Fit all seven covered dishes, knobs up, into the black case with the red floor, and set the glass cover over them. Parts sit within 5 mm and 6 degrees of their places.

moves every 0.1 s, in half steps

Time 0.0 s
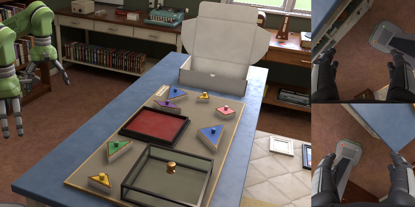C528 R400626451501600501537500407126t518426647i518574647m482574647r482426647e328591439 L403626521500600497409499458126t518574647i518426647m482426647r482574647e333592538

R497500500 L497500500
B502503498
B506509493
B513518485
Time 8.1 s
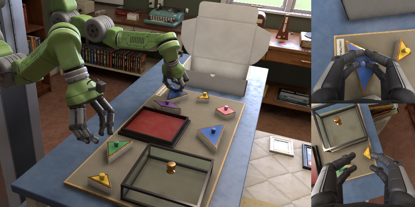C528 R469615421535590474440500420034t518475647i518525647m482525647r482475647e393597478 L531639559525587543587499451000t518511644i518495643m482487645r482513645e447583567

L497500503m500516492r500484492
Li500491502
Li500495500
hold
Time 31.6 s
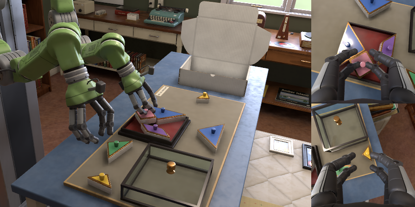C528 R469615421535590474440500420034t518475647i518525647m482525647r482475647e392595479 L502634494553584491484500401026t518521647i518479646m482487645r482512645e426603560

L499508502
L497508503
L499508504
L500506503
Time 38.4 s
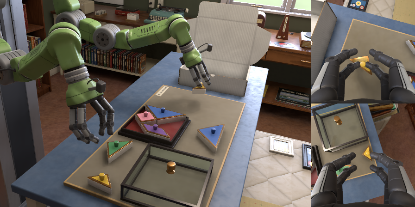C528 R469615421535590474440500420034t518475647i518525647m482525647r482475647e392595479 L555625544551586494489500401027t518521646i518479647m482487645r482513645e454592572

L414480447500486503500
L412488445499486502500
L414496444500488500500
L412498445502488501500
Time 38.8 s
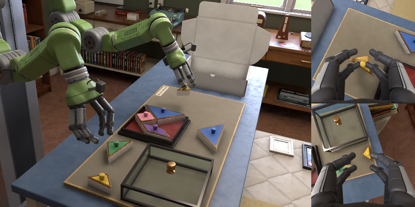C528 R469615421535590474440500420034t518475647i518525647m482525647r482475647e392595479 L540623534551586498497500400027t518521646i518479647m482487645r482513645e443596568

L412500445502486501500
L412500445499486502500
L412500445499488502500
L412498445500488500500
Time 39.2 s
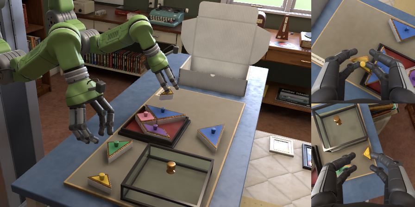C528 R469615421535590474440500420034t518475647i518525647m482525647r482475647e392595479 L522623523551586503506500400027t518521646i518479647m482487645r482513645e434597566

L415502445502486501500
L418504448500486503500
L427506456500490503500
L439510463500492500500
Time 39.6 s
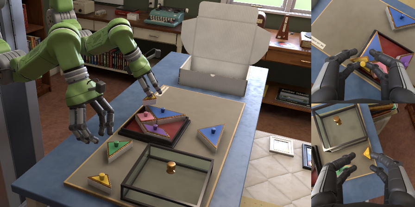C528 R469615421535590474440500420034t518475647i518525647m482525647r482475647e392595479 L504624511550586508515500401027t518521646i518479647m482487645r482513645e427597562

L457514476500494500500
L473518485
L488512495499498502500
hold
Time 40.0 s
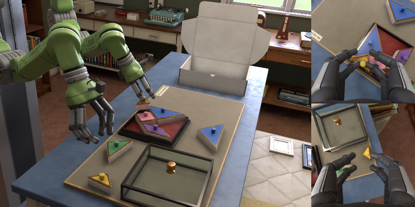C528 R469615421535590474440500420034t518475647i518525647m482525647r482475647e392595479 L499627508550586509518500402027t518521646i518479647m482487645r482513645e425598561

hold
hold
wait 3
L497500503500502500500
L497504503
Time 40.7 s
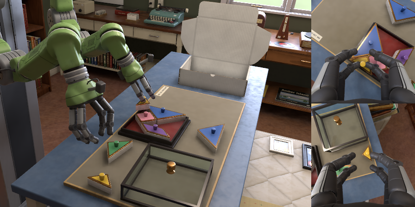C528 R469615421535590474440500420034t518475647i518525647m482525647r482475647e392595479 L499627508550586509517500402027t518521646i518479647m482487645r482513645e425598562

L497508503498502499500
L499510502
L499510502
L499510502
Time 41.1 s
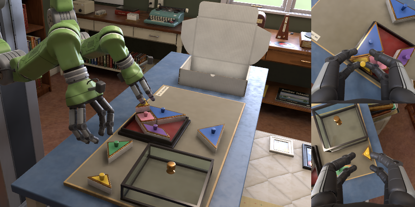C528 R469615421535590474440500420034t518475647i518525647m482525647r482475647e392595479 L499630508550586508517500401027t518521646i518479647m482487645r482513645e425600562

L497510503
L497510503
L497510503
L499510502
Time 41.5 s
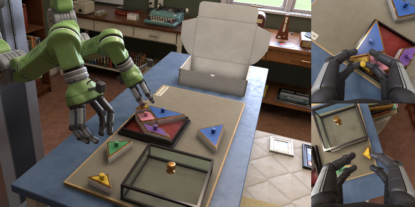C528 R469615421535590474440500420034t518475647i518525647m482525647r482475647e392595479 L499632508550586508517500401027t518521646i518479647m482487645r482513645e424601563

L499510502
L499510502
L499510502
L499510502
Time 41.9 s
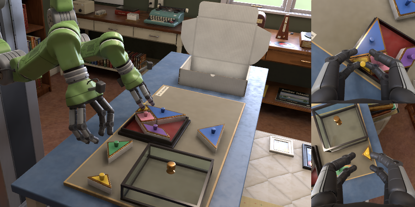C528 R469615421535590474440500420034t518475647i518525647m482525647r482475647e392595479 L499635508550586508517500401027t518521646i518479647m482487645r482513645e424602563

L499510502
L497508503
hold
hold
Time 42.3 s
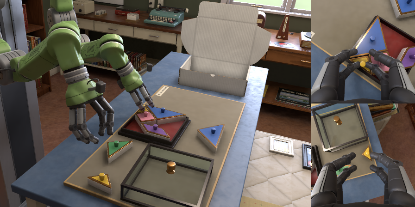C528 R469615421535590474440500420034t518475647i518525647m482525647r482475647e392595479 L499636508550586508517500401027t518521646i518479647m482487645r482513645e424602563

hold
hold
L500498503
hold
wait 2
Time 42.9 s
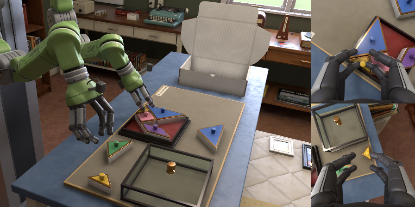C528 R469615421535590474440500420034t518475647i518525647m482525647r482475647e392595479 L499636508550586508517500401027t518521646i518479647m482487645r482513645e424602563

R521502516500496500500 L497500503m500508497r500492497
R545508531500490497500 Lm500501500r500499500
R568512543500484497500 L500502503t500501500i500499500m500499500r500501500
R580512551501482496500 L500500503t500502500i500498500m500498500r500501500
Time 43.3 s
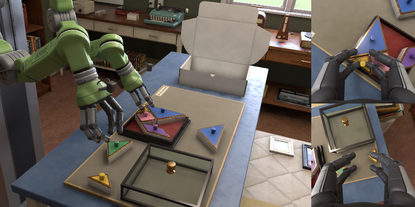C528 R477617426537590476445501417034t518475647i518525647m482525647r482475647e395595479 L499636508550586508517499401027t518522646i518479647m482486646r482514646e424603563

R588514555500480494500 L500498503t500503500i500497500m500498500r500502500
R588516557500480494500 L500492503t500504500i500496500m500497500r500502500
R588514557500480494500 L499468502t500502500i500498500r500503500
R588512557499480492500 L499442504t500500501m500495500r500505500
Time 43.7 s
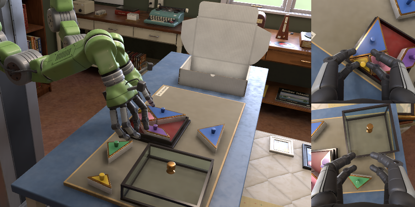C528 R495621437543589482457502410034t518475647i518525647m482525647r482475647e404594479 L499634508550586508517500401034t518525646i518475647m482483646r482516646e424602563

R586512556499480492500 L504418514500502500500t500499500m500493500r500508500
R586514556499482492500 L510408528500504503500m500493501r500507501
R588514557499482492500 L523412547500508503500
R588514557497480492500 L535430567502512504500
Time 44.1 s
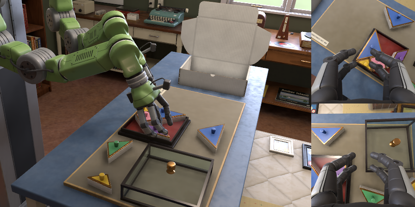C528 R514624448549586487469503405034t518475647i518525647m482525647r482475647e413592481 L502617513550587506514499401033t518524646i518475647m482477646r482524646e426595563

R588514555497480492500 L543454585502512504500t500501500
R588514555498482490500 L546472593500512503500m500499500r500501500
R586514556498482490500 L547488596500512503500
R586514556498482490500 L547496596502512504500
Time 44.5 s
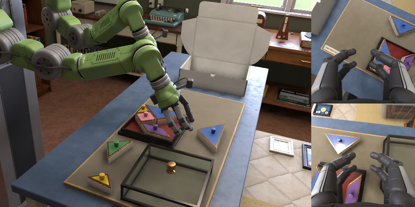C528 R533627460554584493483503402034t518475647i518525647m482525647r482475647e425589482 L511610531548588502504500400034t518525646i518475647m482475647r482525647e428593571

R586512553498484490500 L548498594502512504500
R586512553496484489500 L548498594500512503500
R582512552496484489500 L548500594500512503500
R573512547498486490500 L546502593500512503500
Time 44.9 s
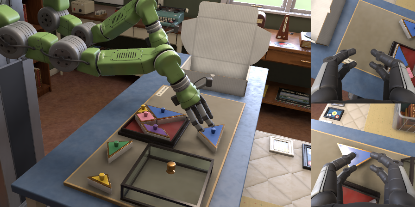C528 R549630470559581497493501400034t518475647i518525647m482525647r482475647e437581485 L520610548545589498496500400034t518525646i518475647m482475647r482525647e431593577

R558508537497488492500 L543504590500512500500
R542506525498492493500 L538508581500512500500
R521502513 L527514560500508500500
R503498503500498497500 L517518538502506501500
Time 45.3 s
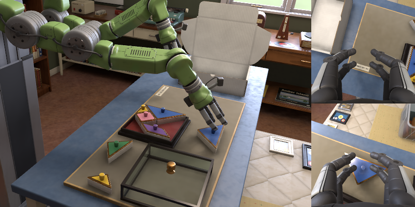C528 R561632477563578500500500400034t518475647i518525647m482525647r482475647e445573486 L530612567543590494487499401034t518525646i518475647m482475647r482525647e436593582

L506512518
hold
hold
hold
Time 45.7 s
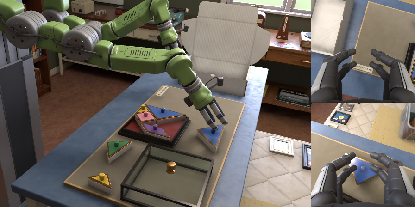C528 R561632477563578500501500400034t518475647i518525647m482525647r482475647e445574486 L531614569543590494486500401034t518525646i518475647m482475647r482525647e436593583

R497498500
hold
L497500497
hold
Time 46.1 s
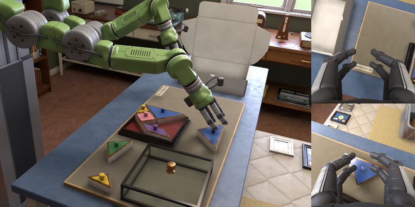C528 R561632477563578500501500400034t518475647i518525647m482525647r482475647e445574486 L532614569543590494486500401034t518525646i518475647m482475647r482525647e436593583

hold
hold
R496512499t500506500i500494500m500494500r500506500
R494524498t500512500i500489500m500489500r500511500
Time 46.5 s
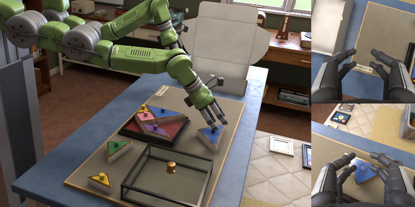C528 R561633477563578500501500400032t518476647i518524647m482524647r482476647e445574486 L531614569543590494486500401034t518525646i518475647m482475647r482525647e436593583

R494530498t500505498i500494498m500494498r500506498
R494524498t500514494i500480492m500480492r500520492
Rt500503500i500497500m500497500r500503500
R494502500t500505499i500493498m500493498r500507498
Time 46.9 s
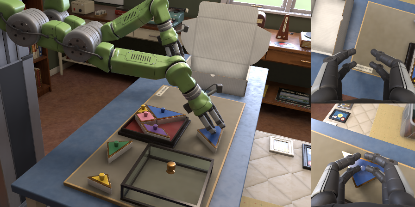C528 R561638477563578500501500400003t518490643i518508643m482513644r482486644e446574486 L532614569543590494486500401034t518525646i518475647m482475647r482525647e436593583

Rt500511496i500484493m500479491r500521491
Rt500522487i500469480m500466478r500535478 L497498497
Rt500518490i500474484m500467480r500533480
Rt500511494i500485491m500475486r500526486
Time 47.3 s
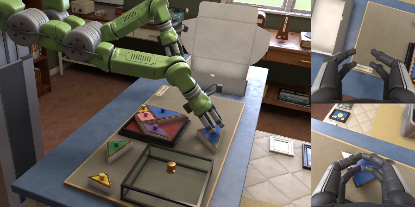C528 R561638477563578500501500400000t518493643i518503641m482512644r482488644e446574486 L531614569543590494486500401034t518525646i518475647m482475647r482525647e436593583

R494500498t500503498i500495497m500484493r500517493
Rt500496501i500504502m500493498r500507498
Rt500491503i500512505m500501501r500499501 L497498500
Rt500492502i500511504
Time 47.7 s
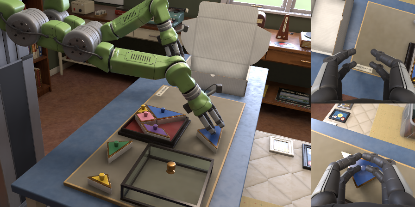C528 R561638477563578500501500400002t518489644i518507643m482513645r482487645e446574486 L531614569543590494486500401034t518525646i518475647m482475647r482525647e436593583

Rt500499500i500503501m500494498r500506498
Rt500513494i500483491m500479490r500521490
Rt500524487i500468480m500467479r500534479
Rt500521487i500470480m500465477r500536477
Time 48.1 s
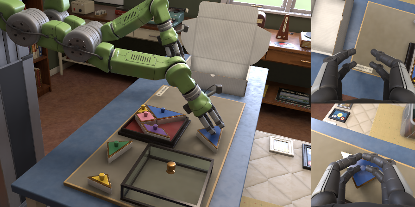C528 R561639477563578500501500400000t518493642i518504641m482512644r482487645e446574486 L531614569543590494486500401034t518525646i518475647m482475647r482525647e436593583

Rt500485505i500511505m500485494r500515494
Ri500516506m500485493r500515493
Rt500487505
Ri500513503
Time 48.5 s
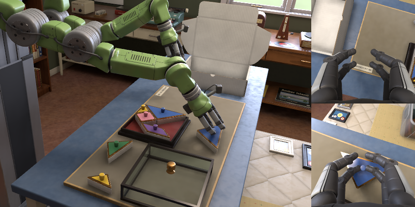C528 R561639477563578500501500400019t518480646i518515645m482512645r482487645e446574486 L531614569543590494486500401034t518525646i518475647m482475647r482525647e436593583

hold
Ri500503501
hold
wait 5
R493496499
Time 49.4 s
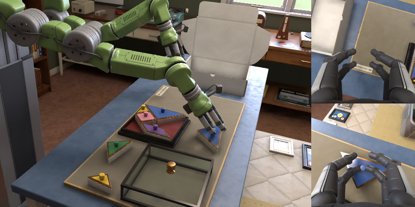C528 R561639477563578500501500400026t518479647i518521647m482512645r482487645e446574486 L531614569543590494486500401034t518525646i518475647m482475647r482525647e436593583

R493494499
hold
hold
R494476500
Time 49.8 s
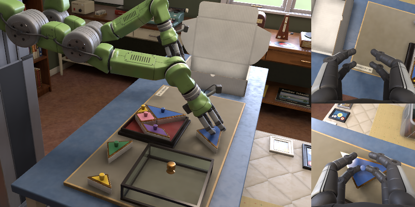C528 R561639477563578500501500400026t518479647i518521647m482512645r482487645e445575486 L531614569543590494486500401034t518525646i518475647m482475647r482525647e436593583

R492454501
R475436505502502501500
R450432509502504501500
R423444515500506500500
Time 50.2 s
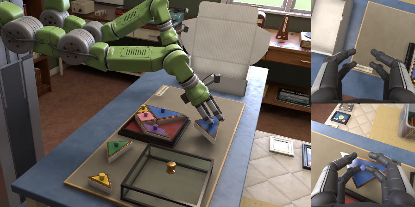C528 R556628478563578500500500400026t518479647i518521647m482512645r482487645e439578487 L532615569543590494486500401034t518525646i518475647m482475647r482525647e436593583

R406464519500506500500
R399484521500506500500
R401494523502506501500
R411504521502506501500
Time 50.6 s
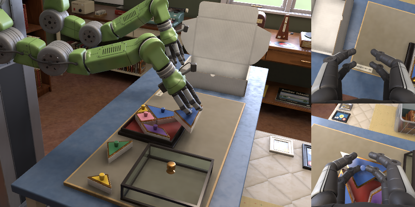C528 R537623482563577497495500400026t518479647i518521647m482512645r482487645e422590491 L531614569543590494486500401034t518525646i518475647m482475647r482525647e436593583

R426510515502506501500
R448516511
R467520508
R483514504
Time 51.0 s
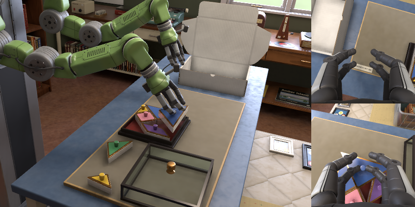C528 R526626484563578496492501400026t518479647i518521647m482512645r482487645e411596492 L531614569543590494486500401034t518525646i518475647m482475647r482525647e436593583

hold
hold
hold
hold
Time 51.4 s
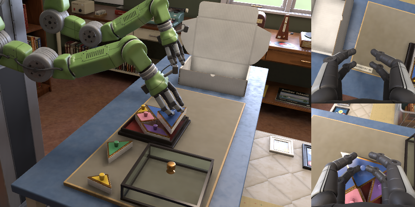C528 R525627484563578496493501400026t518479647i518521647m482512645r482487645e411596493 L531614569543590494486500401034t518525646i518475647m482475647r482525647e436593583

R497498500
R500500500
hold
R497498500
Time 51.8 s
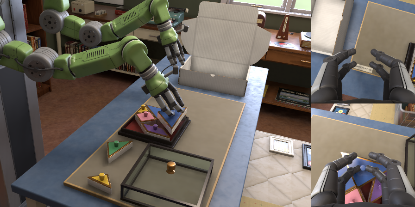C528 R525627484563578496493501400026t518479647i518521647m482512645r482487645e411596493 L531614569543590494486500401034t518525646i518475647m482475647r482525647e436593583

hold
hold
R497498500498502499500
hold
